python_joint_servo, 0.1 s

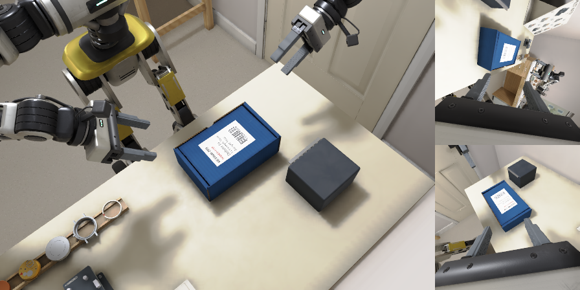R joints 104 65 -93 111 -63 52 -24, 465 -148 1050, 31 68 -67, 91 -41 0, 70. L joints 74 54 -59 76 -47 85 -159, 500 207 1046, -3 -87 -50, -1 -50 87, 70. Torso joints 365. Camera 887 -253 1682, -43 28 -86, 63 77 -6
right.servo_j([1.821, 1.130, -1.630, 1.940, -1.102, 0.902, -0.422])
right.gripper.move(0.070)
left.servo_j([1.299, 0.941, -1.026, 1.325, -0.816, 1.480, -2.769])
left.gripper.move(0.070)
torso.move(0.365)

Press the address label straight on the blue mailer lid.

finish()
